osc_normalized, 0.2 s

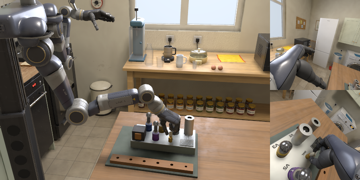R 603 -240 105, 0 0 -100, 99 -14 0, 7, tips 16 32 124, 15 64 125, 6 45 69, -10 42 62, -21 41 55. L 365 307 512, 58 -60 -55, -81 -44 -38, 96, tips 15 12 123, 21 -106 124, 4 -106 125, -13 -107 122, -28 -104 102. Base. Camera 281 -1220 797, 15 89 -42, 99 -17 -2

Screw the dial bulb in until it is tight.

[0.000, 0.000, 0.000, 0.000, 0.000, 0.000, 0.87, -0.056, 0.018, -0.004, 0.061, -0.017, 0.000, 0.000, 0.000, 0.000, 0.000, 0.000, 0.000, 0.000, 0.000, 0.000, 0.000, 0.000, 0.000, 0.000, 0.000, 0.000, -1.00, 0.000, 0.000, 0.000, 0.000, 0.000, 0.000, 0.000, 0.000, 0.000, 0.000, 0.000, 0.000, 0.000, 0.000, 0.000, 0.000, 0.000, 0.000]
